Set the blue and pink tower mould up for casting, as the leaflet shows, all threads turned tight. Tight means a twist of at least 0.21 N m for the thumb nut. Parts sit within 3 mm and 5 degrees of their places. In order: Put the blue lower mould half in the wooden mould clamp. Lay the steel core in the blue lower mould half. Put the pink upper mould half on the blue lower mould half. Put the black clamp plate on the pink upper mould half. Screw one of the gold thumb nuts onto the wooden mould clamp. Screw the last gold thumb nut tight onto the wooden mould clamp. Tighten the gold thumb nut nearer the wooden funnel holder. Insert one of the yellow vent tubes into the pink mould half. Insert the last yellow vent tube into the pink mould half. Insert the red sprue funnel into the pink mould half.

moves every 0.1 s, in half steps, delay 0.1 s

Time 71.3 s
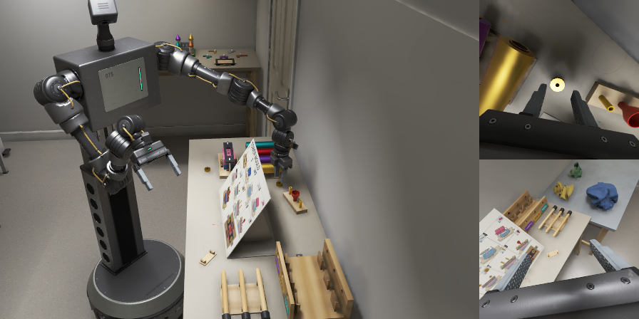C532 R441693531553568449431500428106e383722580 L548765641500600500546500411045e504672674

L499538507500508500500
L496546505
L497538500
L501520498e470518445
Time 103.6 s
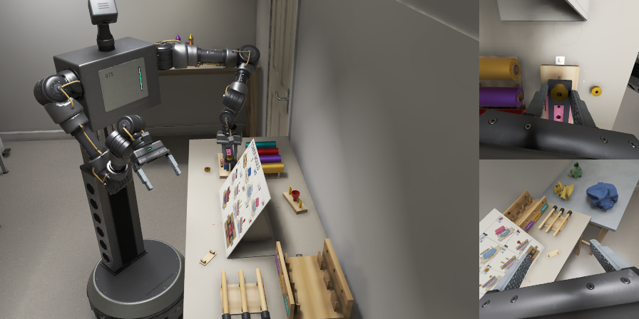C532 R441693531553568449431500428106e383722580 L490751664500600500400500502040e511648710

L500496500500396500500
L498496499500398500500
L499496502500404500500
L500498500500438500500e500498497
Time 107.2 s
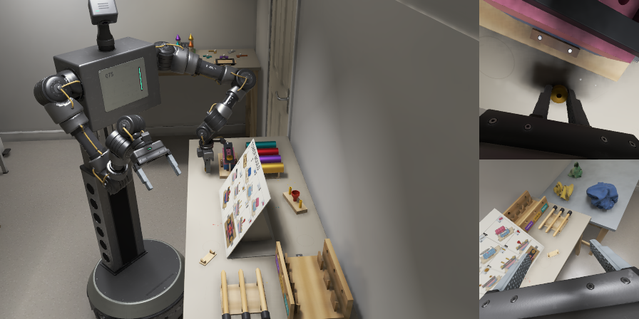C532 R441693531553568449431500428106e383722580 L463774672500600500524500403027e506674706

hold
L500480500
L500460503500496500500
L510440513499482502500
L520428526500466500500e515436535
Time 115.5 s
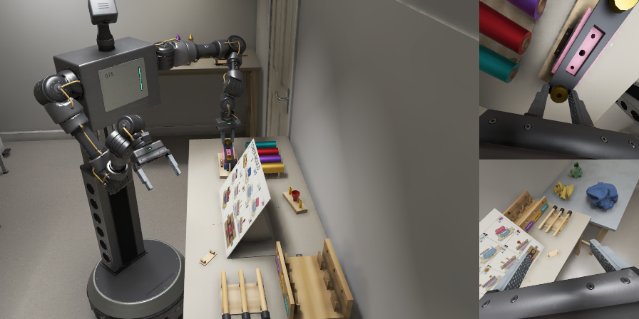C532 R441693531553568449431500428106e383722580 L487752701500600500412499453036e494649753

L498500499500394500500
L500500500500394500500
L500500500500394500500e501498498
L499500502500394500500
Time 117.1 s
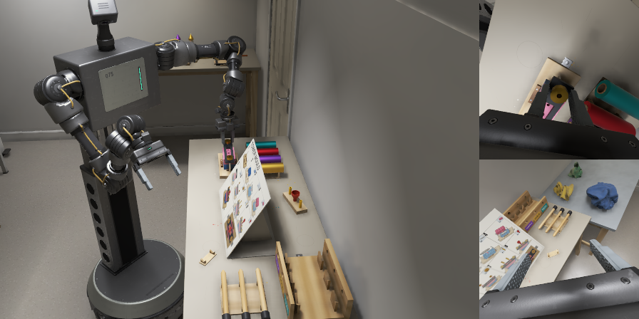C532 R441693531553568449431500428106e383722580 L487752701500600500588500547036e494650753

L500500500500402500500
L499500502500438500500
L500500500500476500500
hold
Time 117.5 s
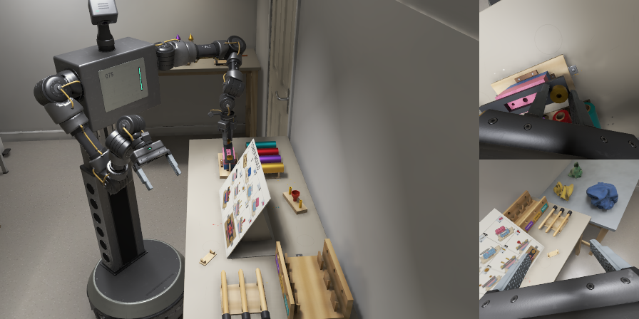C532 R441693531553568449431500428106e383722580 L487752701500600500549500587036e494650753

L500500500500500500464
hold
hold
hold
hold
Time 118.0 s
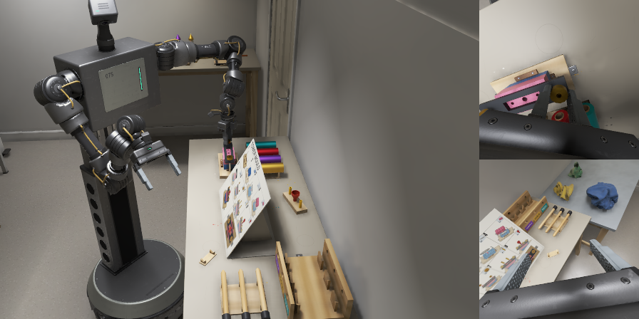C532 R441693531553568449431500428106e383722580 L487752701500600500548500588027e494650753

hold
L500500500500508500500
L500500500500544500500
L500500500500584500500
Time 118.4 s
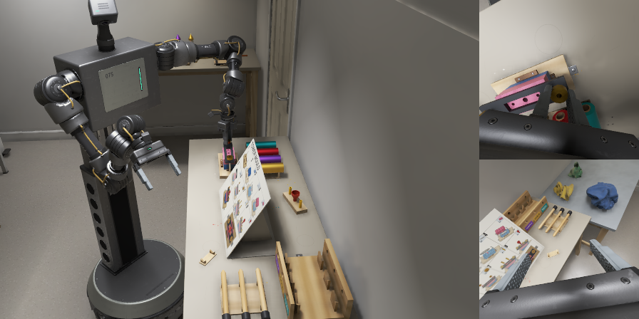C532 R441693531553568449431500428106e383722580 L487752701500600500553500585027e494650753

L500500500500602500500e502496501
L500500500500606500500
L500500500500606500500
L500500500500606500500
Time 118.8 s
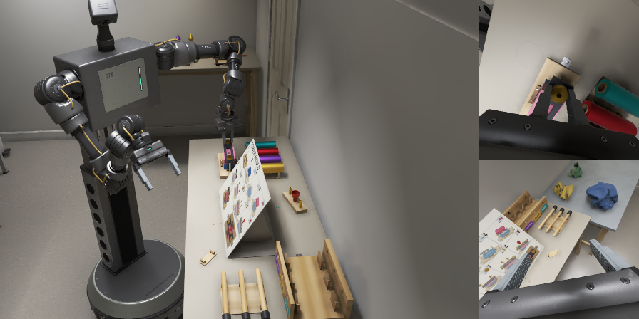C532 R441693531553568449431500428106e383722580 L487752701500600500593500536027e494649753

L500500500500608500500
L500500500500608500500e502496501
L500500500500608500500
L500500500500608500500
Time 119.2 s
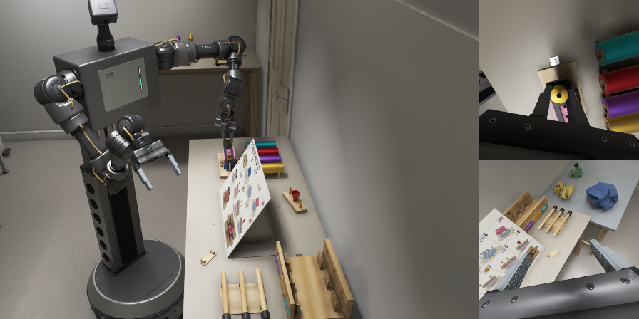C532 R441693531553568449431500428106e383722580 L487752701500600500587500450027e494650753

L500500500500606500500
L500500500500606500500e501498498
L500500500500606500500
L500500500500606500500
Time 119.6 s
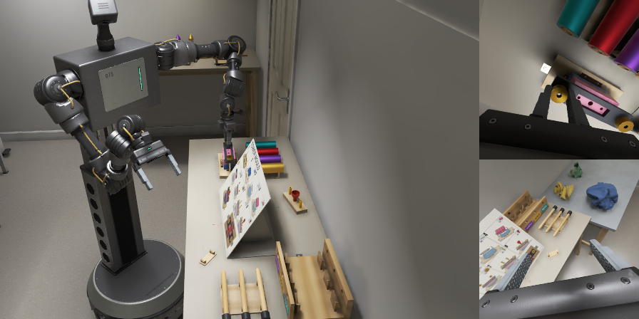C532 R441693531553568449431500428106e383722580 L487752701500600500526500404027e494649753

L500500500500606500500
L500500500500606500500e503496500
L500500500500608500500
L500500500500608500500
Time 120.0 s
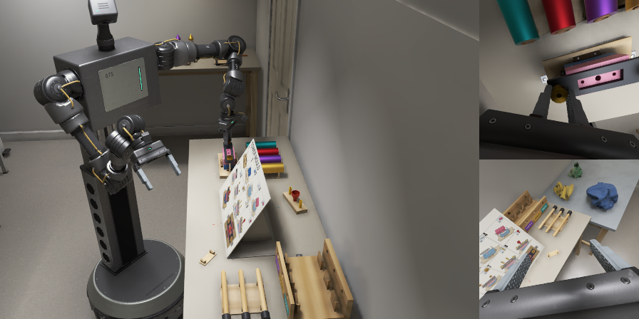C532 R441693531553568449431500428106e383722580 L487752701500600500451500413027e495649752

L500500500500608500500
L500500500500606500500
L500500500500606500500e501498498
L500500500500608500500
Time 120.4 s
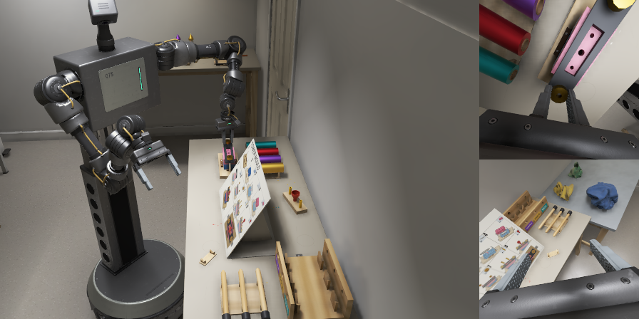C532 R441693531553568449431500428106e383722580 L487752701500600500404500473027e495650752

L500500500500608500500
L500500500500606500500e502496497
L500500500500606500500
L500500500500608500500
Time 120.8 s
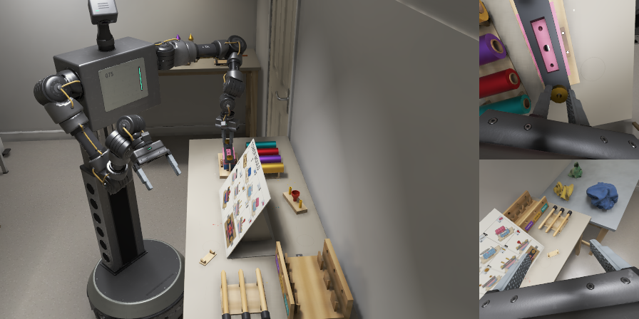C532 R441693531553568449431500428106e383722580 L487752701500600500413500550027e495649752

L500500500500606500500
L500500500500600500500
L500500500500564500500
hold
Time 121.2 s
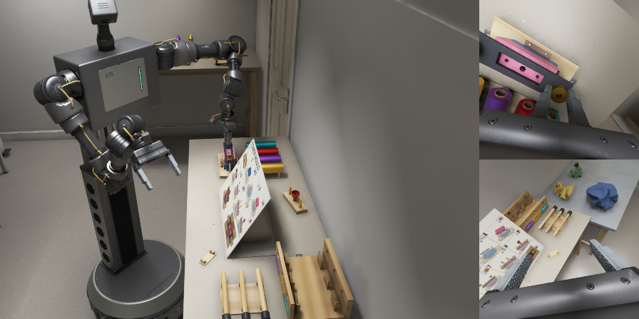C532 R441693531553568449431500428106e383722580 L487752701500600500468500595027e495649752

hold
hold
L500500500500500500510
L500500500500500500509
hold
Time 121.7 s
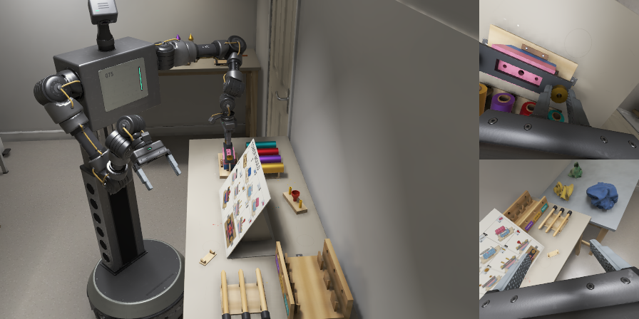C532 R441693531553568449431500428106e383722580 L487752701500600500473500596032e495649752

hold
L497500500500476500500
L497500500500434500500
L500500500500406500500e502496497
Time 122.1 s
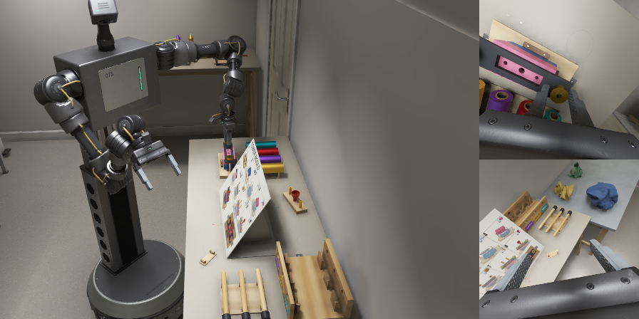C532 R441693531553568449431500428106e383722580 L487752701500600500461500592036e495649752

L500498500500394500500
L501498498500392500500
L498500499500394500500
L500500500500394500500
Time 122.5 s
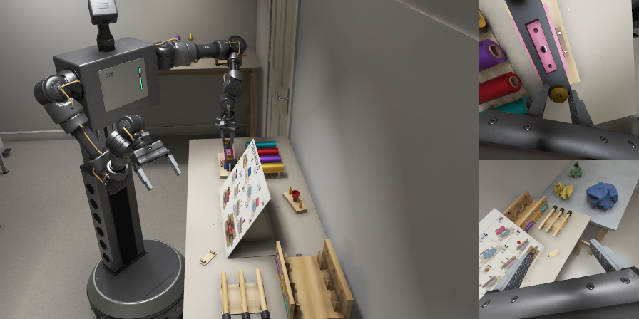C532 R441693531553568449431500428106e383722580 L487752701500600500408500538036e495649752

L499500502500394500500
L500500500500392500500e502496501
L498500499500394500500
L500498497500392500500
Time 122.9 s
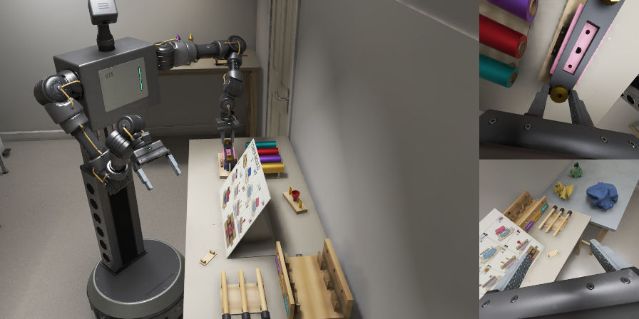C532 R441693531553568449431500428106e383722580 L487752701500600500407500462036e495649752

L500500500500392500500
L499500502500394500500
L499500502500394500500e500496503
L500500500500394500500
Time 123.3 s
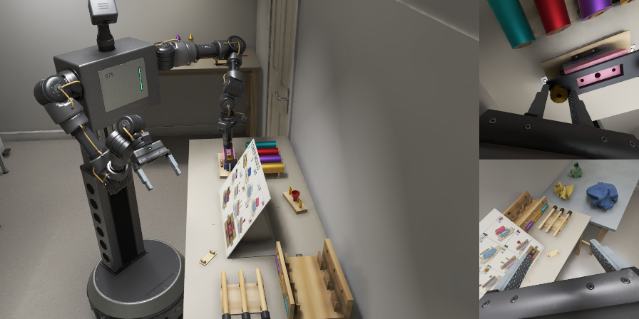C532 R441693531553568449431500428106e383722580 L487752701500600499461499408036e494650753

L501500498500394500500
L498500499500394500500
L500498500500394500500
L500500500500392500500e503496500
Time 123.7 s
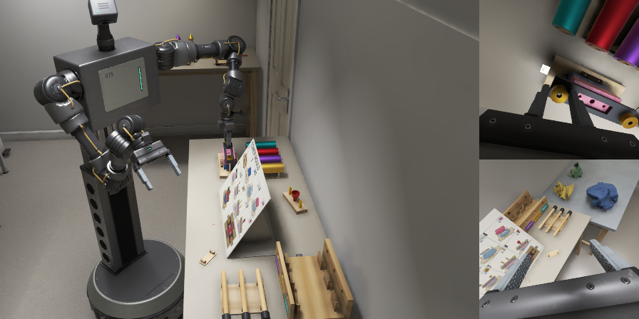C532 R441693531553568449431500428106e383722580 L487752701500600499528499404036e494650753

L500500500500392500500
L501500498500394500500
L500500500502394501500
L500500500500392500500
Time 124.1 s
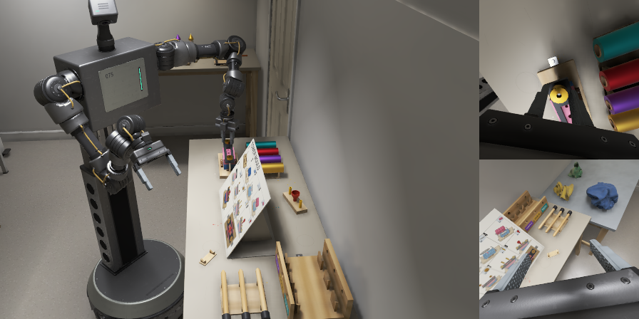C532 R441693531553568449431500428106e383722580 L487752701500600499588499452036e494649753

L500498500500394500500
L499500502499394502500e500494500
L499500502500392500500
L498500499500394500500
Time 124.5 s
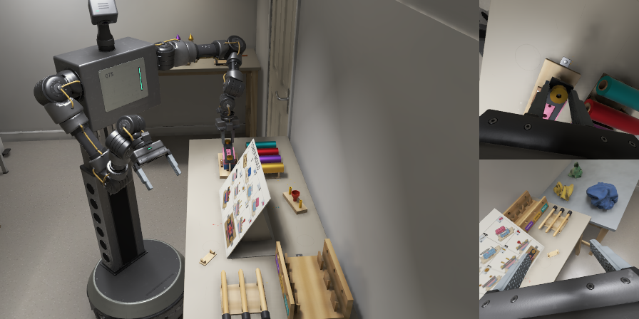C532 R441693531553568449431500428106e383722580 L487752701500600499593500538036e494649753

L498500499500394500500
L500500500500416500500
L500498500500458500500
hold
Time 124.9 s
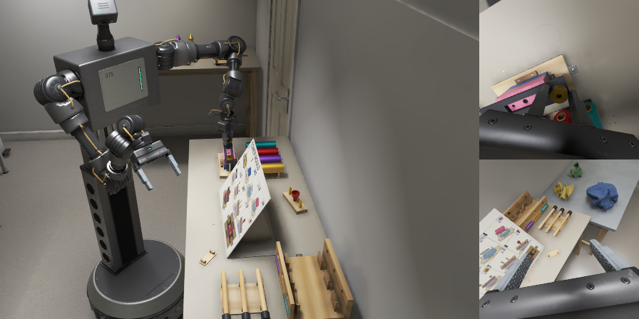C532 R441693531553568449431500428106e383722580 L487752701501600500550500587036e494650753

hold
L500500500500500500464
hold
hold
hold
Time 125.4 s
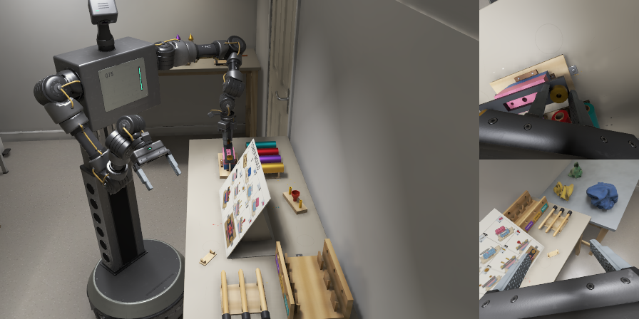C532 R441693531553568449431500428106e383722580 L487752701500600500548500587035e494650753

hold
hold
L500500500500524500500
L500500500500566500500
L500500500500596500500
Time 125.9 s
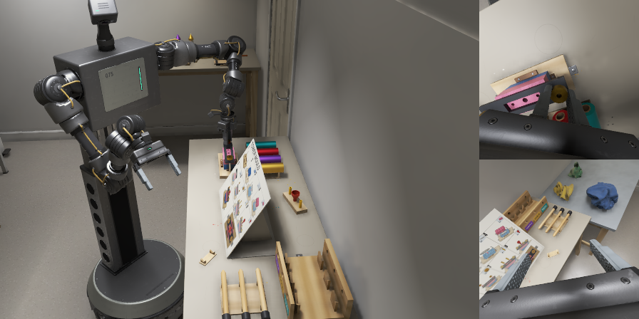C532 R441693531553568449431500428106e383722580 L487752701500600500554500584027e494650753

L500500500500604500500e502494497
L500500500500606500500
L500500500500608500500
L500500500500608500500
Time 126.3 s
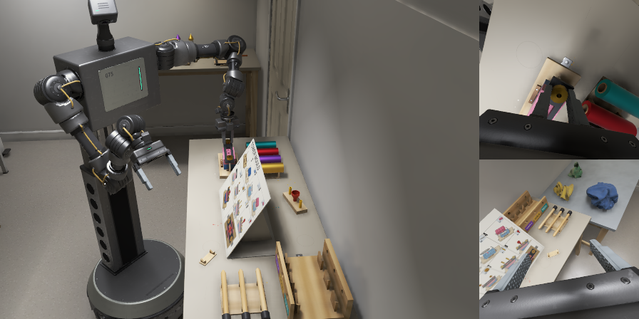C532 R441693531553568449431500428106e383722580 L487752701500600499596500527027e494649752

L500500500500608500500
L500500500500606500500
L500500500500606500500
L500500500500606500500e502496497
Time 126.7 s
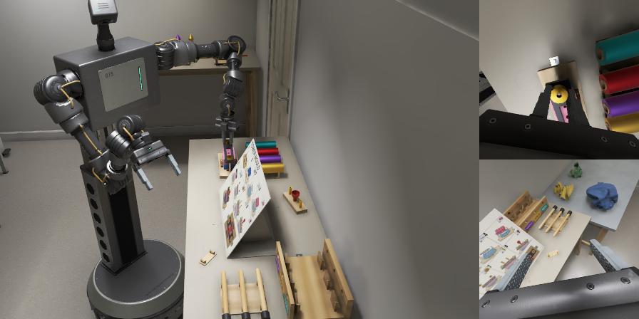C532 R441693531553568449431500428106e383722580 L487752701500600499591500459027e494650753

L500500500500606500500
L500500500500608500500
L500500500500608500500
L500500500500606500500
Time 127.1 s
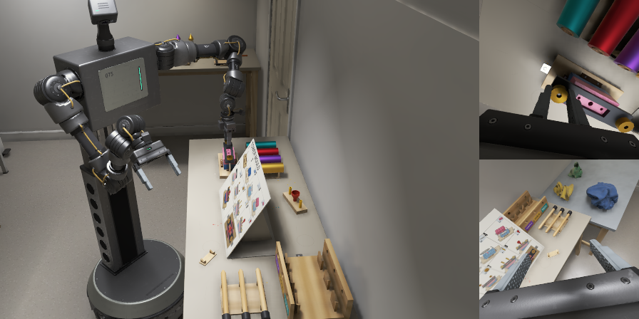C532 R441693531553568449431500428106e383722580 L487752701500600499526500403027e494649753

L500500500500606500500
L500500500500606500500e502498497
L500500500498606499500
L500500500498608499500
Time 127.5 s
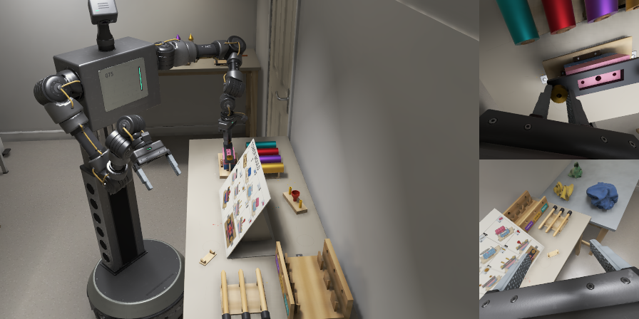C532 R441693531553568449431500428106e383722580 L487752701499600500460500409027e495650752

L500500500500608500500
L500500500500608500500e504496495
L500500500500608500500
L500500500500606500500
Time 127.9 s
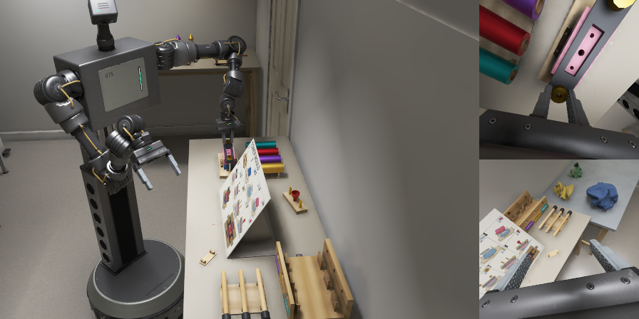C532 R441693531553568449431500428106e383722580 L487752701500600500403500474027e495649752

L500500500500606500500
L500500500500606500500
L500500500500606500500e502498501
L500500500500608500500
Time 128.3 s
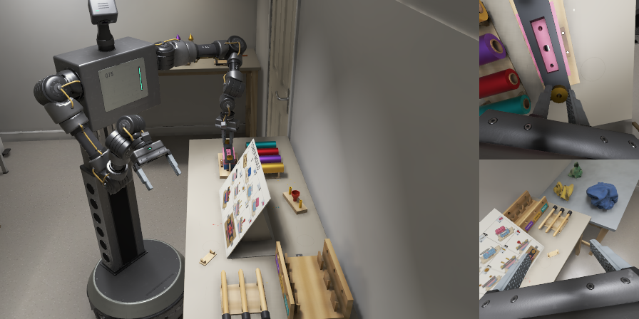C532 R441693531553568449431500428106e383722580 L487752701500600500413500549027e495650752

L500500500500608500500
L500500500500582500500
L500500500500540500500
L500500500500512500500
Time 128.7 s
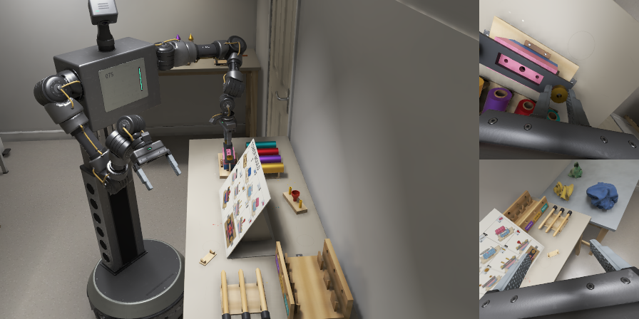C532 R441693531553568449431500428106e383722580 L487752701500600500467500595027e495650752

hold
hold
L500500500500500500510
L500500500500500500509
hold
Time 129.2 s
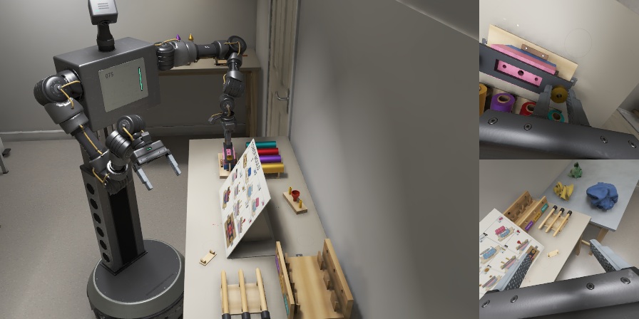C532 R441693531553568449431500428106e383722580 L487752701500600500473500596027e495650752

hold
L498500499500476500500e503496500
L497500500500434500500
L500500500500404500500
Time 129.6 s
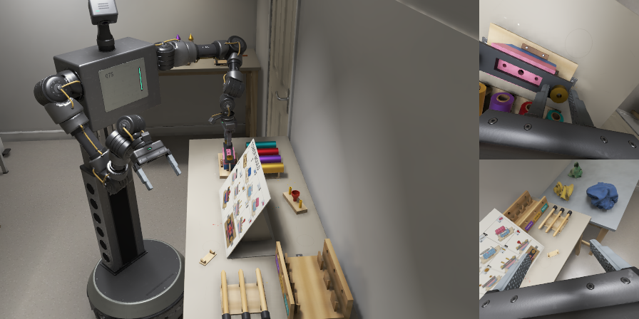C532 R441693531553568449431500428106e383722580 L487752701500600500467500594036e495649752

L500500500500396500500
L500500500500394500500e501498498
L500500500500394500500
L500498500500394500500
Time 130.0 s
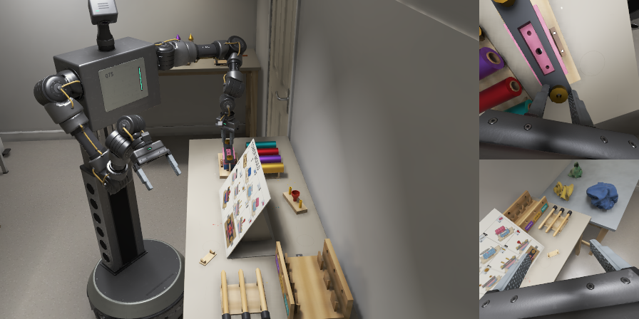C532 R441693531553568449431500428106e383722580 L487752701500600500417500556036e495649752

L498498499500392500500
L498500499500392500500e501498498
L500500500500392500500
L500500500500394500500
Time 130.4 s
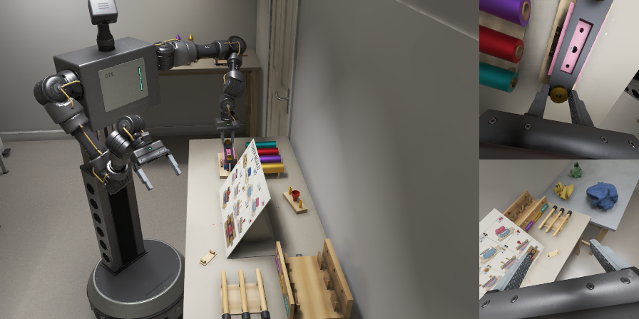C532 R441693531553568449431500428106e383722580 L487752701499600500404499471036e495649752

L499500502500394500500
L500500500500394500500
L500500500500394500500e502496501
L500500500500392500500
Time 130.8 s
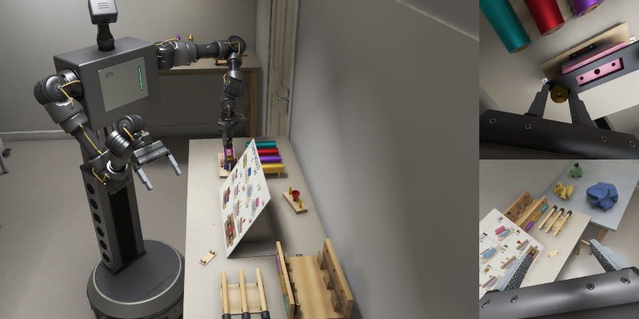C532 R441693531553568449431500428106e383722580 L487752701499600499452499412036e494650753

L500498497500394500500
L498498499500392500500
L500500500500394500500
L500500500500394500500
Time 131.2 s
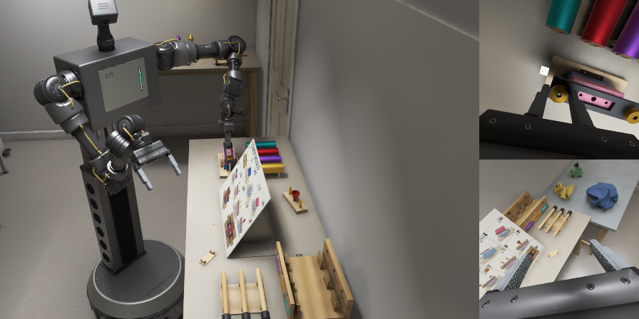C532 R441693531553568449431500428106e383722580 L487752701500600499519499402036e494650753

L500500500502394501500e504498495
L500500500502394501500
L500500500500392500500
L499500502500392500500
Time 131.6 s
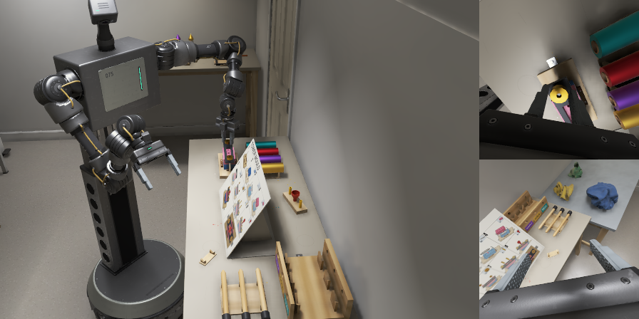C532 R441693531553568449431500428106e383722580 L487752701500600499583500444036e494650752

L500500500500394500500e503496500
L500500500500394500500
L501498498500392500500
L498500499500394500500
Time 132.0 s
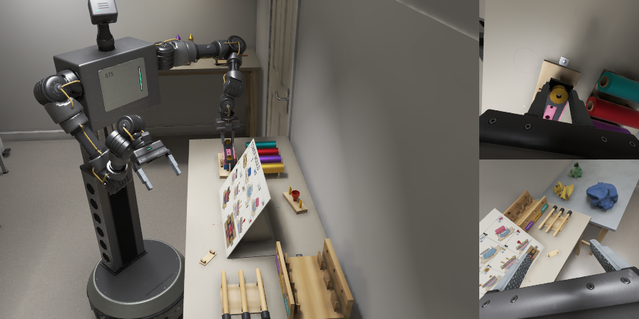C532 R441693531553568449431500428106e383722580 L487752701500600499596500529036e494649753

L498500499500394500500
L499500502500416500500
L499500502500458500500
hold
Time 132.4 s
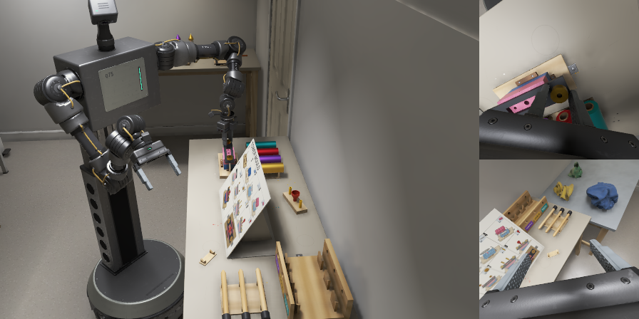C532 R441693531553568449431500428106e383722580 L487752701500600500557500582036e494650753

hold
L500498500500500500464
hold
hold
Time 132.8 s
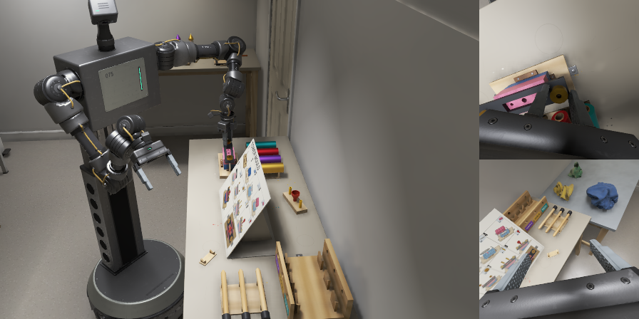C532 R441693531553568449431500428106e383722580 L487752701501600500548500588036e494650753

L500500500
L500500500500524500500
L500500500500566500500e503494500
L500500500500596500500
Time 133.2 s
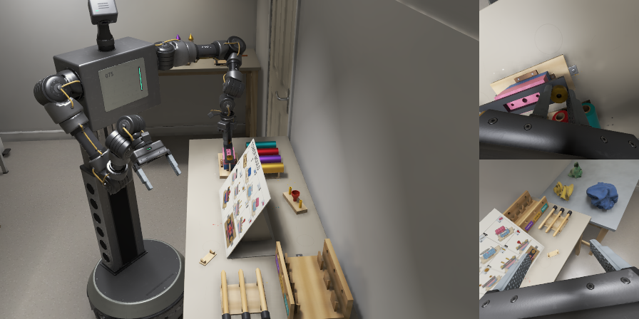C532 R441693531553568449431500428106e383722580 L487752701500600500553500585027e494650753

L500500500500606500500
L500500500500606500500
L500500500500606500500
L500500500500606500500
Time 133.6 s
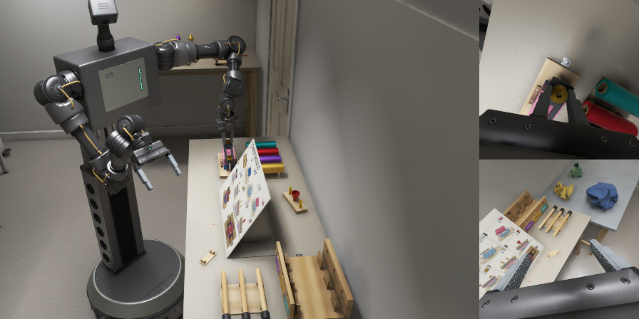C532 R441693531553568449431500428106e383722580 L487752701500600499596500526027e494650753

L500500500500606500500e501498496
L500500500500608500500
L498500499500608500500
L498500499500608500500
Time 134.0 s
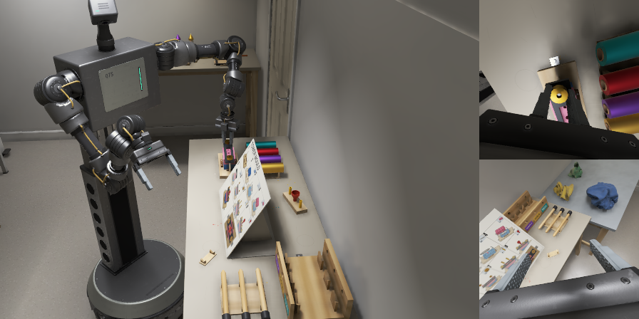C532 R441693531553568449431500428106e383722580 L487752701500600499587500451027e494650753

L498500499500608500500e502498497
L498500499500606500500
L498500499500608500500
L498500499498606499500
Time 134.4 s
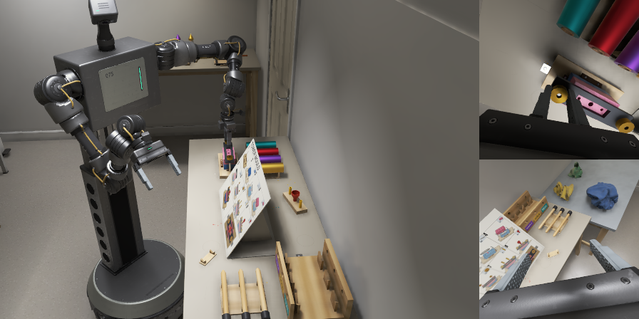C532 R441693531553568449431500428106e383722580 L487752701500600500526500404027e494650752

L498500499498606499500e501496496
L499500502500606500500
L500500500500608500500
L500500500498608499500
